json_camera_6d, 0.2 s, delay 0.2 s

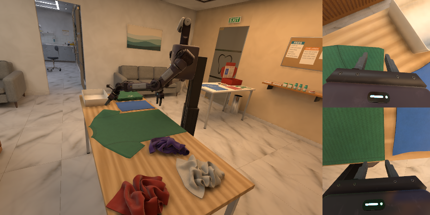R -27 -38 1593, -11 93 36, -49 -37 79, 50. L -501 -41 1435, -66 69 30, 6 -36 93, 50. Base. Camera 1423, 11 -93 -36
{"right": {"position": [-0.027, -0.038, 1.593], "rotation": [-0.865, 0.094, -0.493, -0.490, -0.367, 0.790], "gripper": 0.050}, "left": {"position": [-0.501, -0.041, 1.435], "rotation": [-0.753, -0.629, -0.193, 0.058, -0.356, 0.933], "gripper": 0.050}, "base": [0.000, 0.000, 0.000]}

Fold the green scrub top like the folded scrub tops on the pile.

{"right": {"position": [-0.029, -0.024, 1.598], "rotation": [-0.865, 0.095, -0.492, -0.490, -0.367, 0.791], "gripper": 0.050}, "left": {"position": [-0.503, -0.026, 1.442], "rotation": [-0.753, -0.629, -0.193, 0.058, -0.356, 0.933], "gripper": 0.050}, "base": [0.000, 0.000, 0.000]}
